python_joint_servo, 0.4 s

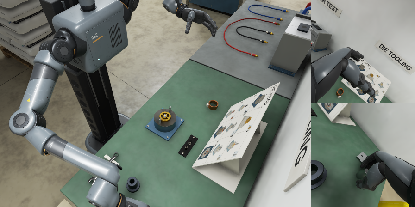R joints 24 66 -33 82 78 -42 -12, 618 -442 31, 1 0 -100, 94 35 0, 42, tips 17 18 124, 26 76 125, 6 76 124, -13 40 67. L joints 169 21 145 144 -55 -70 -61, 467 229 405, 61 -75 -27, -78 -62 -3, 96, tips 17 13 122, 29 -106 123, 6 -107 125, -18 -107 121. Torso joints 687. Base. Camera 812 -577 918, -39 52 -76, 82 57 -3
right.servo_j([0.416, 1.160, -0.578, 1.433, 1.358, -0.739, -0.211])
right.gripper.move(0.042)
right.move_thumb(0.017, 0.018, 0.124)
right.move_index(0.026, 0.076, 0.125)
right.move_middle(0.006, 0.076, 0.124)
right.move_ring(-0.013, 0.040, 0.067)
left.servo_j([2.952, 0.359, 2.533, 2.509, -0.963, -1.229, -1.070])
left.gripper.move(0.096)
left.move_thumb(0.017, 0.013, 0.122)
left.move_index(0.029, -0.106, 0.123)
left.move_middle(0.006, -0.107, 0.125)
left.move_ring(-0.018, -0.107, 0.121)
torso.move(0.687)
base.move(0.000, 0.000, 0.000)

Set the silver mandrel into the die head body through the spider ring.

right.servo_j([0.414, 1.160, -0.579, 1.436, 1.355, -0.737, -0.208])
right.gripper.move(0.016)
right.move_thumb(0.017, 0.031, 0.124)
right.move_index(0.025, 0.062, 0.125)
right.move_middle(0.006, 0.063, 0.124)
